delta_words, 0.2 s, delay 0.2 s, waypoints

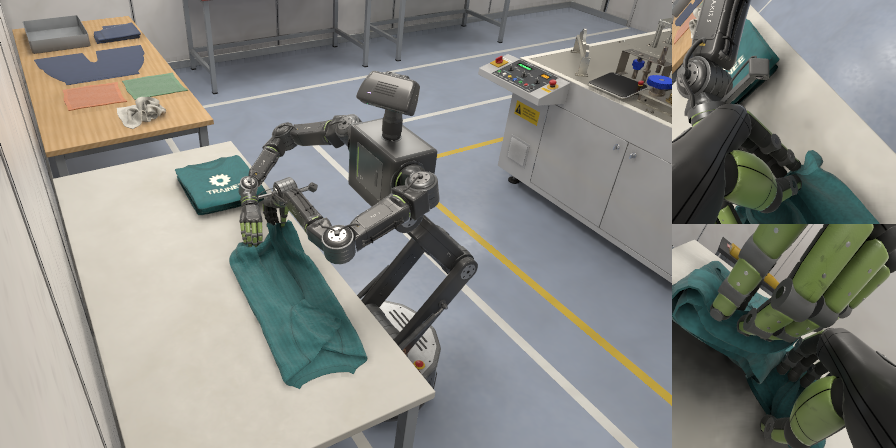R -245 1242 1613, 9 85 -52, 16 -53 -84, 47, tips 15 16 125, 21 77 126, 4 77 125, -13 77 122, -27 80 110. L -167 1183 1664, 0 100 0, 40 0 -92, 1, tips 15 -33 125, 22 -48 125, 3 -49 125, -13 -47 121, -28 -49 110. Base. Camera 1274, 1 58 81, 100 -2 0

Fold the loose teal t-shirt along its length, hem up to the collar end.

R left 16 near 8 tipaway 0 close 1t500500500i500500499m500500500r500500500l500500500 L left 1 down 1 away 1 cw 1 open 1t502480493i498510496m501505497r500500500l500499500 B500501500
